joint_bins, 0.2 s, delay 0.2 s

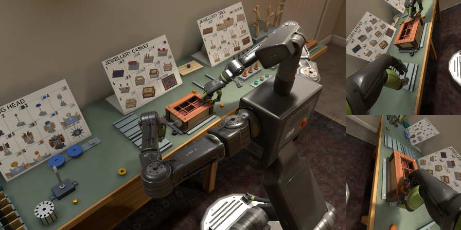R joints 106 47 -129 120 69 -20 22, 418 -91 82, 6 8 -99, 47 88 10, 14, tips 17 27 107, 17 67 107, 7 43 74, -10 40 65, -21 39 59. L joints 73 87 -80 126 95 -49 -15, 370 278 124, -1 -1 -100, -64 77 0, 13, tips 15 -33 124, 23 -61 125, 6 -61 126, -9 -40 66, -21 -39 59. Torso joints 394. Base. Camera -391 886 1125, 56 -50 -67, -67 -74 -1

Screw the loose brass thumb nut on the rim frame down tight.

101 139 165 115 189 95 31 38 128 128 128 128 128 128 128 128 128 128 128 128 128 128 128 127 128 127 128 127 129 128 36 128 128 128 128 128 128 128 128 128 128 128 128 128 128 128 129 128 128 128
